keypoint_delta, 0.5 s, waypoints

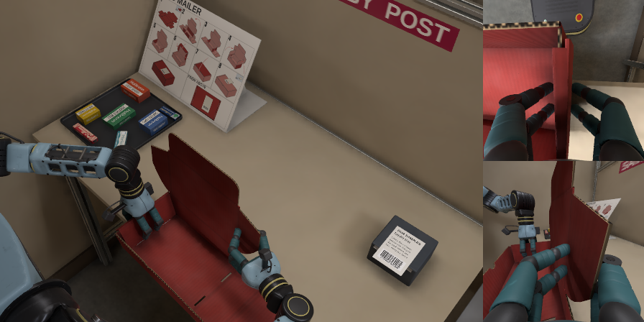R -12 976 620, -52 3 85, 85 1 52, 0, tips 19 3 126, 19 15 130, -19 12 131, -19 0 129. L -248 1096 726, 11 99 -11, -70 16 70, 23, tips 19 18 129, 19 -21 129, -19 -20 130, -19 18 129. Base. Camera 1919, 0 76 65, 100 0 0

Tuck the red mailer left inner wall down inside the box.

R501504501499505499499506499t500515491i500466479m500467477r500532472 L503504497514496486482504518t500488496i500516496m500515496r500480493 B500501500
